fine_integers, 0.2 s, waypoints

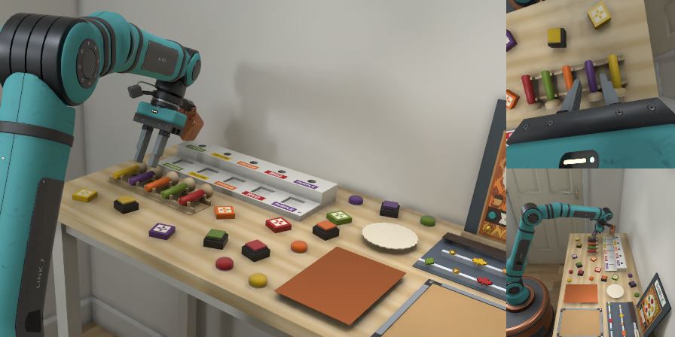R 701 288 861, -45 2 -89, 5 100 0, 34. Base. Camera -275 -630 1380, 78 51 -37, 56 -83 5
70064,28779,86101,-668,-26698,-142,3408,0,0,0

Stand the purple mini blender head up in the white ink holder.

70129,28813,85642,-684,-26709,-177,3408,4,0,2
